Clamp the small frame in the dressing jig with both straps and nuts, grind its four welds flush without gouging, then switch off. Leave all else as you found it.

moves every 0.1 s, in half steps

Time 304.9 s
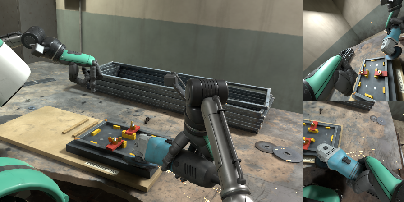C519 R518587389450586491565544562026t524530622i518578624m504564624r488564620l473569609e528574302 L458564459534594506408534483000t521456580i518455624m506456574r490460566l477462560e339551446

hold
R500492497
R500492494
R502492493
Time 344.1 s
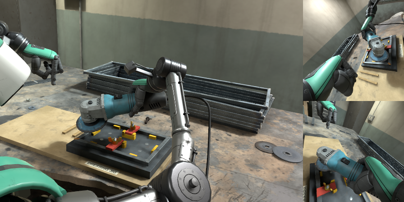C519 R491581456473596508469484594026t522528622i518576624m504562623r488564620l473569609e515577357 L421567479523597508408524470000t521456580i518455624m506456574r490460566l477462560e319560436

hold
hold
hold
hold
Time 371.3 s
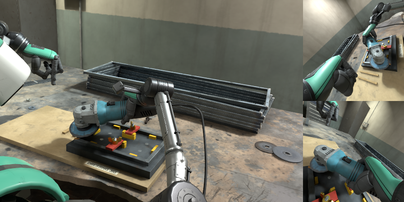C519 R485590462473594523473470591022t522527622i519571624m504558622r488564620l472569609e515586354 L421567479523597508408524470000t521456580i518455624m506456574r490460566l477462560e319560436

R499490496501498504500
R499490496501500502500
R499490496502500499500
R500488497502500499500
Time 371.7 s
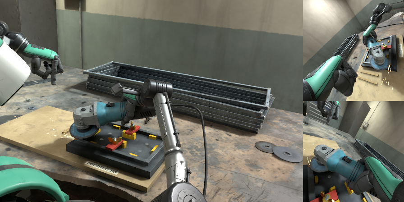C519 R485590462476594524472469591022t522528622i519571624m504558622r488564620l472569609e515587353 L421567479523597508408524470000t521456580i518455624m506456574r490460566l477462560e319560436

R500488497502500499500
R500490497502500499500
R500492497502498499500
R500492497503498497500
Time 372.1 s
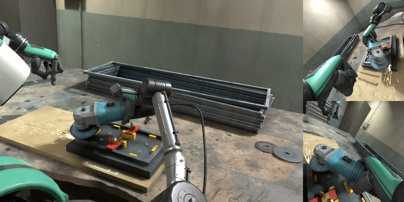C519 R485590462478594525471470591021t522528622i520571624m504558622r488564620l472569609e515586353 L421567479523597508408524470000t521456580i518455624m506456574r490460566l477462560e319560436

hold
R497492497502500499500m501499499l502498500
hold
R496490495
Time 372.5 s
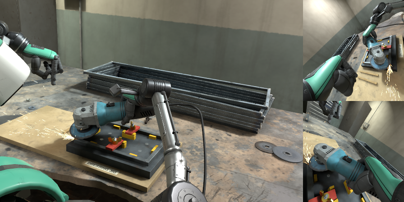C519 R485590462479595525471469591021t523528622i520571624m504558621r488564620l473569609e515586353 L421567479523597508408524470000t521456580i518455624m506456574r490460566l477462560e319560436

hold
hold
hold
hold
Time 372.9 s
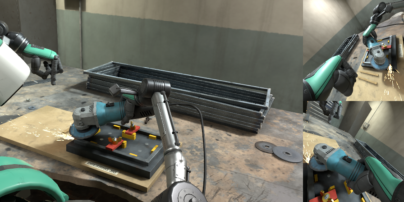C519 R485590461479595525471470591021t523528622i520571624m505558621r488564620l473569609e516586353 L421567479523597508408524470000t521456580i518455624m506456574r490460566l477462560e319560436

hold
hold
hold
hold
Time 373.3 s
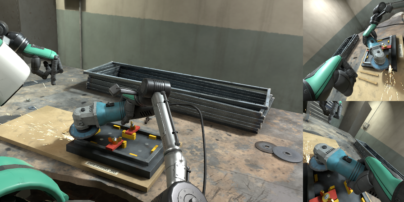C519 R485590461479595525471470591021t523528622i520571624m505558621r488564620l473569609e516586353 L421567479523597508408524470000t521456580i518455624m506456574r490460566l477462560e319560436

hold
hold
R500492497
R503490495
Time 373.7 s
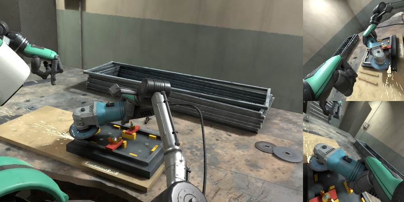C519 R485590461479595525471470591021t523528622i520571624m505558621r488564620l473569609e516586353 L421567479523597508408524470000t521456580i518455624m506456574r490460566l477462560e319560436

R506490495
R507490496
R506492500501500502500
R504492502
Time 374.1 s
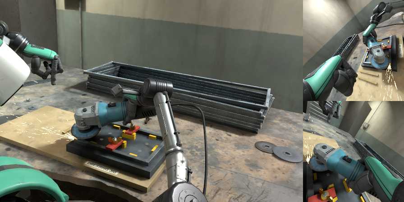C519 R487590461479595525471469591021t523528622i520571624m505558621r488564620l473569609e516586353 L421567479523597508408524470000t521456580i518455624m506456574r490460566l477462560e319560436

R501494502
R502494499502500499500
R500492497503500497500
R500490497502500496500
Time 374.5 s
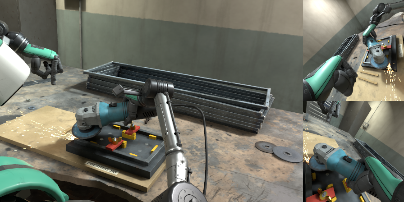C519 R487591462479595525471469591021t523528622i520571624m505558621r488564620l473568609e516586353 L421567479523597508408524470000t521456580i518455624m506456574r490460566l477462560e319560436

hold
R499492498
hold
hold
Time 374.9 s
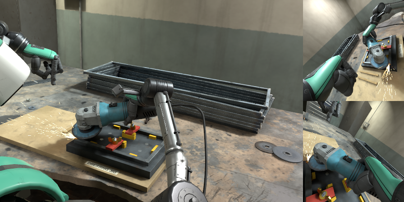C519 R487591462480595525471470591021t523528622i520571624m505558621r488564620l473568609e516586353 L421567479523597508408524470000t521456580i518455624m506456574r490460566l477462560e319560436

hold
hold
hold
hold
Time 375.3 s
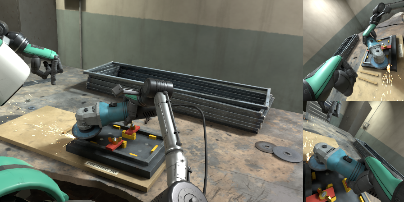C519 R487591462480595525471470591021t523528622i520571624m505558621r488564620l473568609e516586353 L421567479523597508408524470000t521456580i518455624m506456574r490460566l477462560e319560436

R497490497
R496490495
R495492494
R495492494503500497500
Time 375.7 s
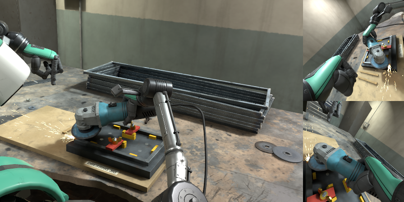C519 R487591461481595525471470591021t523528622i520571624m505558621r488564620l473568609e516586353 L421567479523597508408524470000t521456580i518455624m506456574r490460566l477462560e319560436

R495492494
R492490494
R493492495
R496492495l502499500
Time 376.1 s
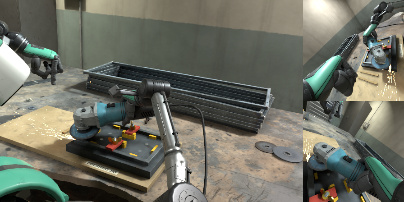C519 R486591461481595526471470591021t523528622i520571624m505558621r488564620l473568609e516586352 L421567479523597508408524470000t521456580i518455624m506456574r490460566l477462560e319560436

hold
hold
hold
hold
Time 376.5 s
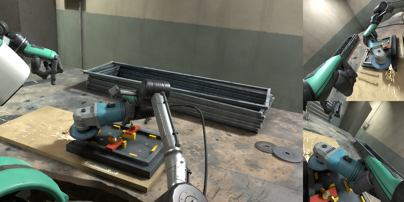C519 R486591461481595526471470591021t523528622i520571624m505558621r488564620l475569609e516586352 L421567479523597508408524470000t521456580i518455624m506456574r490460566l477462560e319560436

Rl500499500
R499492498
hold
hold
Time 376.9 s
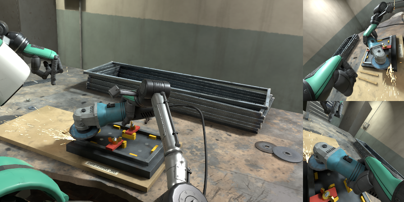C519 R486591461481595526471470591021t523528622i520571624m505558621r488564620l474569609e516586352 L421567479523597508408524470000t521456580i518455624m506456574r490460566l477462560e319560436

R499492498
hold
hold
hold
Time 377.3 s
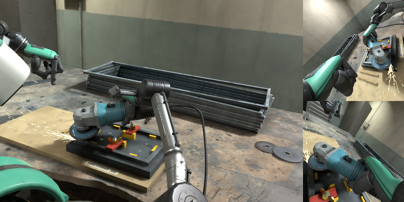C519 R486591461481595526471470591021t523528622i520571624m505558621r488564620l474569609e516586352 L421567479523597508408524470000t521456580i518455624m506456574r490460566l477462560e319560436

hold
hold
hold
hold
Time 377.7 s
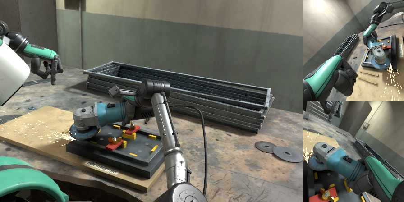C519 R486591461481595526471470591021t523528622i520571624m505558621r488564620l474569609e516586352 L421567479523597508408524470000t521456580i518455624m506456574r490460566l477462560e319560436

R499490498501500502500
R502490499
R504490499
R506490500
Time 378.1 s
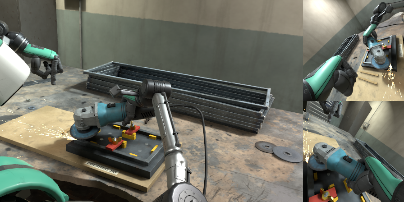C519 R486591461481595525471470591021t523528622i520571624m505558621r488564620l474569609e516586353 L421567479523597508408524470000t521456580i518455624m506456574r490460566l477462560e319560436

R506490500
R504490502
hold
R502490499
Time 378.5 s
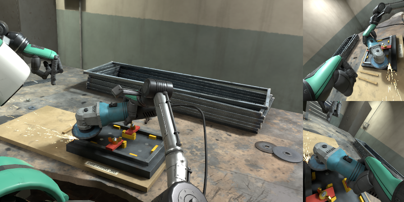C519 R487591462481595525471470591021t523528622i520571624m505558621r488564620l474569609e516586353 L421567479523597508408524470000t521456580i518455624m506456574r490460566l477462560e319560436

hold
hold
hold
R499492498
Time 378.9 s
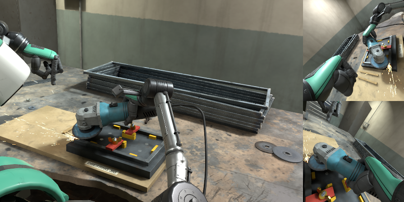C519 R488591462481595525471470591021t523528622i520571624m505558621r488564620l474569609e516586353 L421567479523597508408524470000t521456580i518455624m506456574r490460566l477462560e319560436

hold
hold
hold
hold
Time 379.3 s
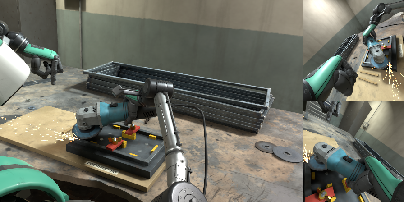C519 R487591462481595525471470591021t523528622i520571624m505558621r488564620l474569609e516586353 L421567479523597508408524470000t521456580i518455624m506456574r490460566l477462560e319560436

hold
hold
hold
hold
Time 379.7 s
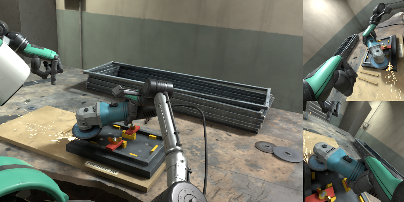C519 R487591462481595525471470591021t523528622i520571624m505558621r488564620l474569609e516586353 L421567479523597508408524470000t521456580i518455624m506456574r490460566l477462560e319560436

hold
hold
hold
hold
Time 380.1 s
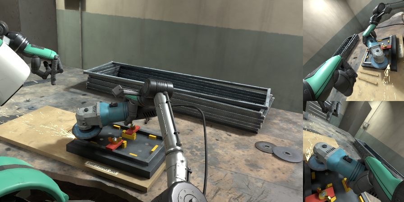C519 R487591462481595525471470591021t523528622i520571624m505558621r488564620l474569609e516586353 L421567479523597508408524470000t521456580i518455624m506456574r490460566l477462560e319560436

hold
R497490497
R495490494
R494490492
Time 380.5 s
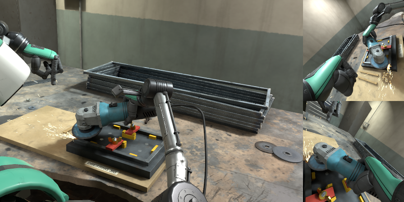C519 R487591462481595525471470591021t523528622i520571624m505558621r488564620l474569609e516586353 L421567479523597508408524470000t521456580i518455624m506456574r490460566l477462560e319560436

R494492492
R493490495
R493490495
hold
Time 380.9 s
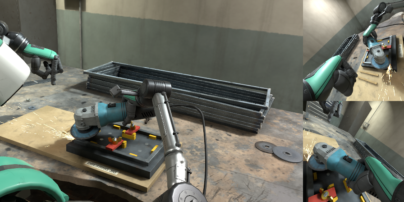C519 R486591461481595525471470591021t523528622i520571624m505558621r488564620l474569609e516586353 L421567479523597508408524470000t521456580i518455624m506456574r490460566l477462560e319560436

hold
hold
hold
hold
